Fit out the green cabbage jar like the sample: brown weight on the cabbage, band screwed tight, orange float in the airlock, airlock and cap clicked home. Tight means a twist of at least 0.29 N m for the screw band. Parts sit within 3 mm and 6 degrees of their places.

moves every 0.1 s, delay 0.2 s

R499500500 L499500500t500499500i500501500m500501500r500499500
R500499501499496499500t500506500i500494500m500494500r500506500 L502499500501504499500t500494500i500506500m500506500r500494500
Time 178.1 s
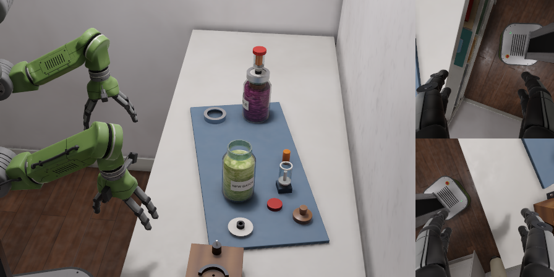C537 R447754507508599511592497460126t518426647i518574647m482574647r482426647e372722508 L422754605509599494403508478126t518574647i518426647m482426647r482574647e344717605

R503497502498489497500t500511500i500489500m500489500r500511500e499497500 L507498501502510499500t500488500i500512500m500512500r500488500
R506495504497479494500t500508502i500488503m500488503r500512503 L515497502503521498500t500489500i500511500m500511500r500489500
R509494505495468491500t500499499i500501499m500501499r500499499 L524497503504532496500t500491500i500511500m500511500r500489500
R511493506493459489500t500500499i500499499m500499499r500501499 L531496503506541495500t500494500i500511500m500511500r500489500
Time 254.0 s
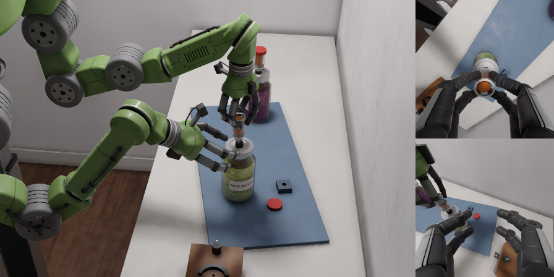C537 R508705509575557533540501409044t518470646i518530646m482529647r482470647e405722475 L518717556500600500575500566012t518514646i518486646m482486646r482514646e447682564

Li501513495m501515494r501486494
Li501513495m501515494r501486494
Li501513495m501515494r501486494
Li501513495m501515494r501486494
Li501513495m501515494r501486494
L499501500i501513495m501515494r501486494
L499498499t499489495i501513495m501515494r501486494
L499497499i501513495m501515494r501486494
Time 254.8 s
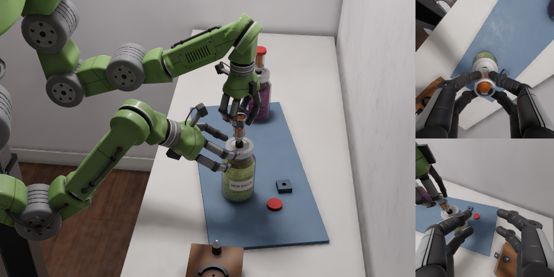C537 R508705509575557534540501409044t518470646i518530646m482529647r482470647e406722475 L519718557500600500575500566012t518514646i518486645m482486646r482514646e448682564

L500496499i501513495m501515494r501486494
L500497500i501514495m501515494r501486494
L499499500i501514495m501515494r501486494
Li501514494m501515494r501486494
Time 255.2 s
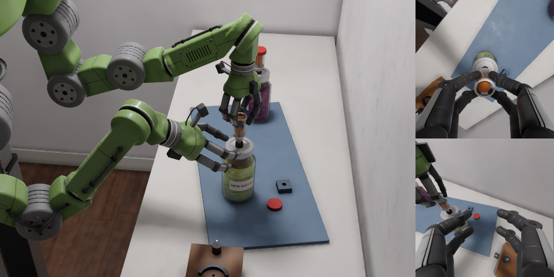C537 R509706509575557533540501408044t518470646i518530646m482529647r482470647e406722475 L519717556499600500575500566012t518514646i518486646m482486646r482514646e448681564

Li501514494m501515494r501486494
Li501514494m501515494r501486494
Li501514494m501515494r501486494
Li501514495m501515494r501486495
Li501514495m501515494r501486495
Li501514494m501515494r501486494
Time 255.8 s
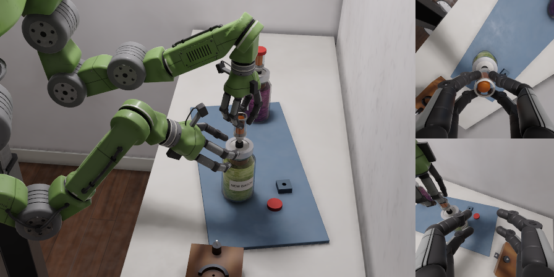C537 R508705509575557533540501409044t518470646i518530646m482529647r482470647e405722475 L520717556499600500575500566012t518514646i518486646m482486646r482514646e448681564

L498501500i501514494m501515494r501486494
L498503500i501514494m501515494r501486494
L499504500i501514494m501515494r501486494
L499503500i501514494m501515494r501486494
L499502500i501514494m501515494r501486494
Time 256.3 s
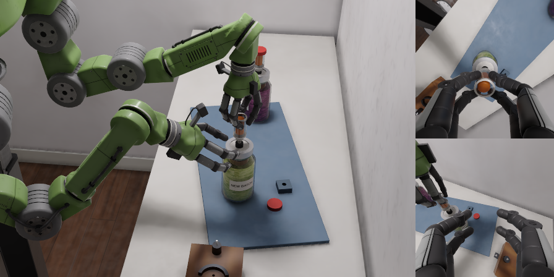C537 R508705509575557533540501409044t518470646i518530646m482529647r482470647e405722475 L519718556499600500575500566012t518514646i518486646m482485646r482514646e448682564

Li501514494m501515494r501486494
L498499500i501514494m501515494r501486494
Li501514494m501515494r501486494
L498500500i501514494m501515494r501486494
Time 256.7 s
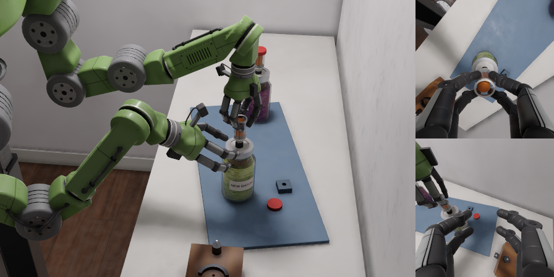C537 R508705509575557533540501409044t518470646i518530646m482529647r482470647e405722475 L519719556499600500575500566012t518514646i518486646m482485646r482514646e448683564

L499505500i501514494m501515494r501486494
L499510500i501514494m501515494r501486494
L499512500i501514494m501515494r501486494
L498513500i501514495m501515494r501487495
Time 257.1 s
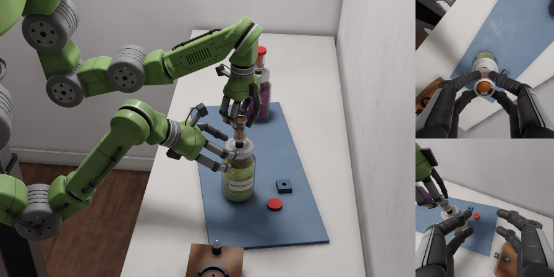C537 R508705509575557533540501409044t518470646i518530646m482529647r482470647e405722475 L519720556499600500575500566012t518514646i518486646m482485646r482514646e448684564

L498513500
Lt500490496i500515494m500515494r500486494
L499507500
L499503500
